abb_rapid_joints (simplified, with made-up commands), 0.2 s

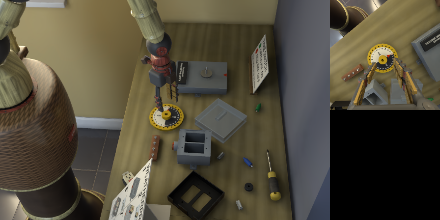R joints -23 39 17 109 1 12 53, 502 203 952, 4 2 -100, 52 85 3, 56. Torso joints 424. Base. Camera 699 -813 2055, -13 66 -74, 99 14 -5
MoveAbsJ [-23.0,38.9,16.9,109.2,1.3,12.4,53.0], v10, fine, tool0;
g_MoveTo 56.5;
Set_torso [424.3];
Set_base [0.0,0.0,0.0];

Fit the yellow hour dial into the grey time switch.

MoveAbsJ [-22.6,41.4,17.1,107.2,0.8,13.8,46.1], v100, fine, tool0;
g_MoveTo 56.3;
Set_base [0.1,0.0,0.0];
